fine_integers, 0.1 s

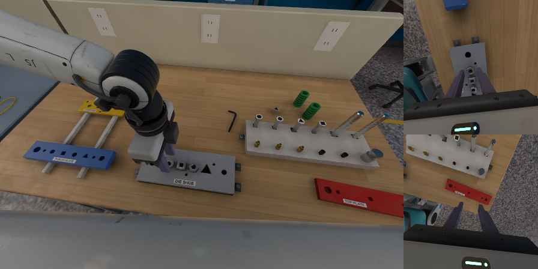R 233 -455 199, 0 0 -100, 5 -100 0, 46. L 316 103 54, 0 0 -100, 99 -10 0, 40. Camera 141 3 448, 56 2 -83, 4 -100 0
23290,-45469,19868,-31398,-751,-55,4633,31637,10287,5428,23325,21028,-3,3978

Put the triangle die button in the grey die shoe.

25649,-44124,19422,-31339,-2048,-43,4569,32635,11581,6537,23313,21029,-18,7978
